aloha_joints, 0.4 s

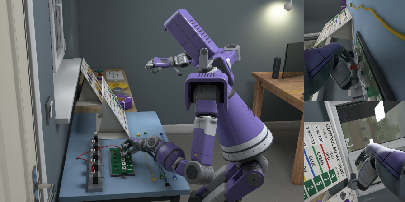R joints 89 116 -69 125 44 2 11, 469 -425 337, 77 -23 -59, 57 67 48, 13, tips 17 27 106, 17 67 108, 7 43 75, -10 40 66. L joints 23 32 -34 121 -16 -34 -24, 480 105 39, 82 27 -50, -37 92 -11, 3, tips 16 -34 106, 19 -58 108, 7 -45 62, -11 -43 56. Torso joints 402. Base. Camera 0 1576 843, 20 -92 -32, -97 -22 3
[0.400, 0.553, -0.590, 2.117, -0.285, -0.593, -0.425, 0.03, 0.016, -0.034, 0.106, 0.019, -0.058, 0.108, 0.007, -0.045, 0.062, -0.011, -0.043, 0.056, 1.549, 2.019, -1.199, 2.181, 0.774, 0.041, 0.194, 0.14, 0.017, 0.027, 0.106, 0.017, 0.067, 0.108, 0.007, 0.043, 0.075, -0.010, 0.040, 0.066, 0.402, 0.000, 0.000, 0.000]

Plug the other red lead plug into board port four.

[0.399, 0.549, -0.590, 2.110, -0.289, -0.587, -0.425, 0.00, 0.019, -0.052, 0.096, 0.022, -0.039, 0.095, 0.007, -0.045, 0.062, -0.011, -0.043, 0.055, 1.549, 2.018, -1.198, 2.180, 0.774, 0.041, 0.194, 0.14, 0.017, 0.027, 0.106, 0.017, 0.067, 0.108, 0.007, 0.043, 0.075, -0.010, 0.040, 0.065, 0.402, 0.000, 0.000, 0.000]
